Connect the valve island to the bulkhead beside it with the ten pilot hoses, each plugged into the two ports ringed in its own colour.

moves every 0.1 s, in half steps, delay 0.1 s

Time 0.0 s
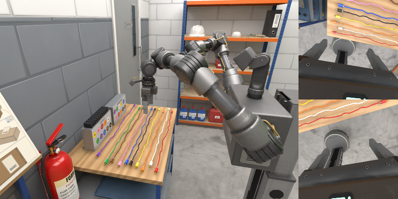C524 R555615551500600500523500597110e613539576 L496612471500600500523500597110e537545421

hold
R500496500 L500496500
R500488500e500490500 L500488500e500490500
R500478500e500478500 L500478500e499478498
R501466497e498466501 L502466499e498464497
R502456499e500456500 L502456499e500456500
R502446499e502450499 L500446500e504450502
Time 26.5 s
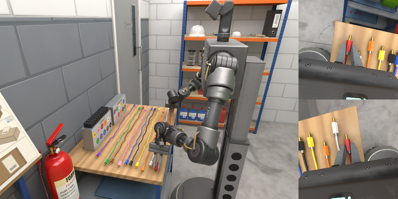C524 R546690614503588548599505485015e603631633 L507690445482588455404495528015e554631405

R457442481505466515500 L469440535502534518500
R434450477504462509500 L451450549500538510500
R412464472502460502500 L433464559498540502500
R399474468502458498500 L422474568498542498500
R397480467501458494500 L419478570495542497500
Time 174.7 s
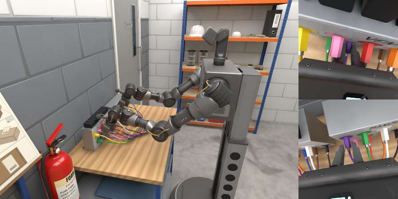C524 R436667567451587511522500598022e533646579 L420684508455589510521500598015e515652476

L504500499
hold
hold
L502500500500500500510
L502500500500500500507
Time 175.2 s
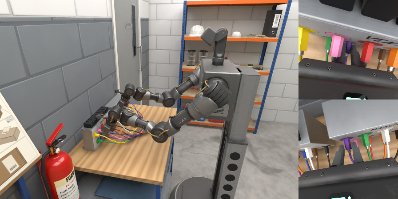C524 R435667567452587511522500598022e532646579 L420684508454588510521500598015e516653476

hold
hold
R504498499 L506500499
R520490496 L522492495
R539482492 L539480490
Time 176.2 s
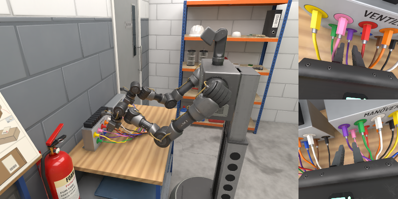C524 R447661565451587511522500598027e537651583 L431675505455589510522500598027e520658470

hold
R504498501500502500509 L507490492500498500509e504504501
R519494523500502502500 L510482478500498502500
R539486549501504504500 L522462459501496504500
R540486547 L523462456e509510484
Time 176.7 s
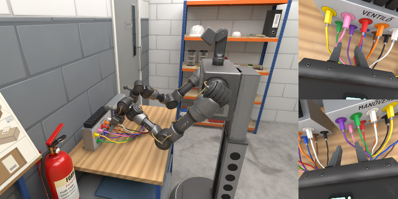C524 R452660567451587511522500597036e540653586 L436666502454588511521499598036e521659467

R523490522 L517476474e508504498
R505498503500500500511 L505496493498498500511e506502511
R505500525500502502500 L499498488498498502500
R524496564501504506500 L504490469501496506500
R531490571501506506500 L509484463
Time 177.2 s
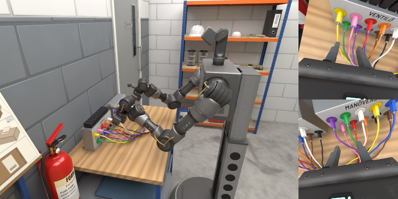C524 R458658574450586512524500597047e543656591 L439661496451587509519500598047e522660466

R523492542 Le507504505
R506496509 L503494493e505500515
R504498518500500502511 L499500486500498502511e507504513
R517494554501502504500 L503494465501496506500
R529492571501504506500 L507488458501494506500
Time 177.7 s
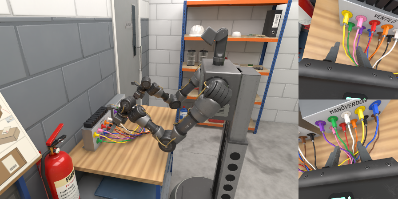C524 R462656584448584514526501597047e548658597 L440659490449585509517500598050e524662467

R525492550501504504500 L508488472e510504508
L502494489500498502500e505498525
L498502498e505496534
Le502494528
hold
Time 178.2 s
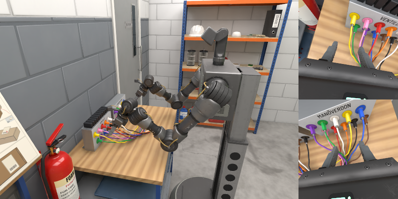C524 R466655593446583515528501596058e552661601 L441657485446584509515499599058e527663470

Re501504485
R503500504500500500511e504508479 L502498500500500500512
R512496530500502502500e514514489 L504496481500498502500
R527492568501504506500 L505490458501496506500
R529492568501504506500e527518501 L508490460501496506500
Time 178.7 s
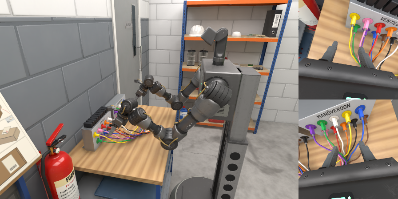C524 R467655595446583515528501596064e553662598 L441657484446584509514499599058e527662472

Re512512479
R504498507e498506462 L501498496
Re493504458
R498500498e491502457
R506498511500502500512e494502462 L502498500500500500511
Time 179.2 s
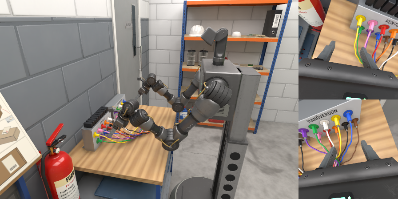C524 R470654603444581517530501595069e556665593 L441656478443582508513499599070e528663472

R522494546501504504500e505504476 L502496498
R524494554501504504500
R516496536
hold
R500500500
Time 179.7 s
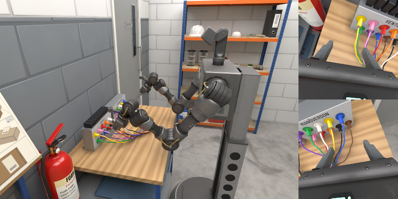C524 R474653611443580518532501595081e556666588 L441656478443582508513499599081e528663472

hold
hold
hold
hold
hold
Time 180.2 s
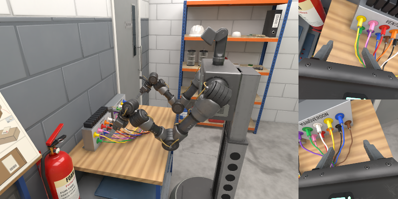C524 R474653611443580518532501595081e556666588 L441656478443582508513499599081e528663472

hold
hold
hold
hold
hold
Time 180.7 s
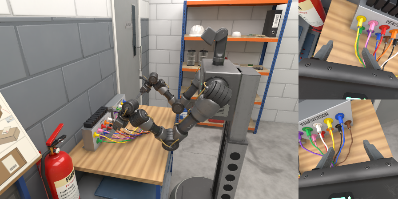C524 R474653611443580518532501595081e556666588 L441656478443582508513499599081e528663472

hold
hold
hold
hold
hold
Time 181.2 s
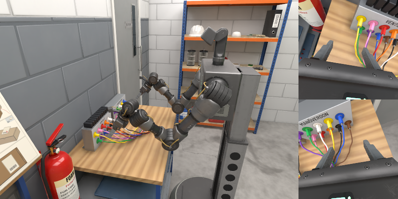C524 R473653611443580518532501595081e556666588 L441656478443582508513499599081e528663472

done
